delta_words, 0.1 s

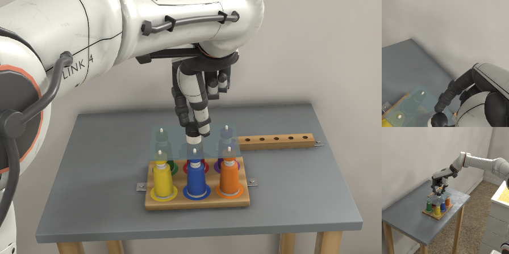R -17 473 726, -1 100 0, -21 0 98, 5, tips 7 49 177, 35 87 179, 10 63 99, -14 59 88, -31 58 79. Camera 627, -3 55 83, 100 5 0

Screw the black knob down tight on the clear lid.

R down 1 tipaway 0 close 5t513504498i491494497m500500499r500500499l500500500
